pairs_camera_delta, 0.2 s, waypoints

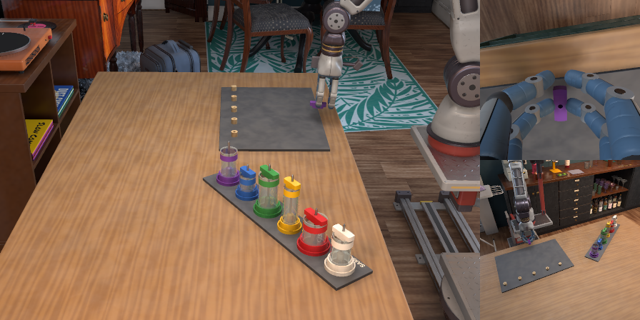R 249 -170 1788, -6 87 49, -11 48 -87, 10, tips 18 -13 147, 18 13 146, -18 14 146, -18 -14 146. Base. Camera 772, 1 -88 -48

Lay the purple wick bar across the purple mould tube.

position x=-30 y=+10 z=-40 rotation rx=-0.4 ry=+4.5 rz=+2.1 grip=+1 thumb thumb_x=+0 thumb_y=+0 thumb_z=-1 index index_x=+0 index_y=+0 index_z=+0 middle middle_x=+0 middle_y=-10 middle_z=-3 ring ring_x=+0 ring_y=+12 ring_z=-4 | base forward=+0 left=+1 turn_left=+0.0
